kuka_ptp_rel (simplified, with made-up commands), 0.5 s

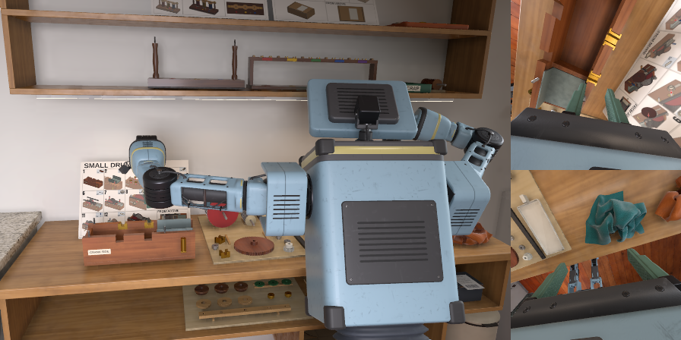R joints 139 49 -84 119 -63 103 -106, 381 -205 280, 0 0 -100, 0 -100 0, 110. L joints 114 82 -76 73 85 -103 -81, 426 655 169, 1 1 -100, 95 30 1, 36. Torso joints 429. Base. Camera -1065 449 654, 96 -11 -24, -11 -99 2

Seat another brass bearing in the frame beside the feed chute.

L: PTP_REL {A1 -3.69, A2 0.17, A3 0.12, A4 25.80, A5 4.90, A6 2.79, A7 35.66}
